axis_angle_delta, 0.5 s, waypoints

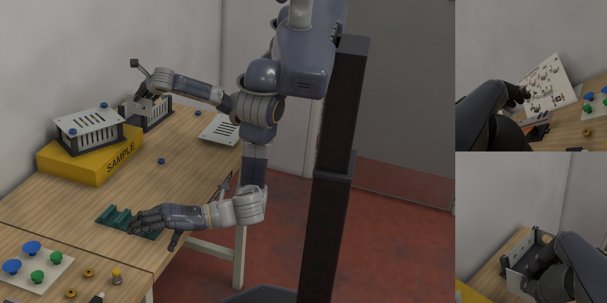R 593 -207 1032, 61 -5 -79, 3 -100 9, 0, tips 15 39 124, 21 52 126, 4 51 124, -12 48 122, -28 49 109. L 262 519 1076, 61 21 -77, -72 -26 -64, 96, tips 15 12 123, 21 -106 124, 4 -106 125, -13 -107 122, -28 -104 102. Base. Camera -155 1536 2009, 20 -82 -54, -97 -25 4

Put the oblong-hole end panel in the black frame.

right position: 5.7 -7.4 -1.1; rotation: -0.02 -0.07 -1.00 12.1; thumb: 0.0 1.0 -0.3; index: -0.1 -0.6 -0.2; middle: 0.0 -0.1 0.0; ring: 0.0 -0.2 -0.1; little: 0.0 0.0 0.0
left position: 0.0 0.0 0.0
base: 0.0 0.0 0.0
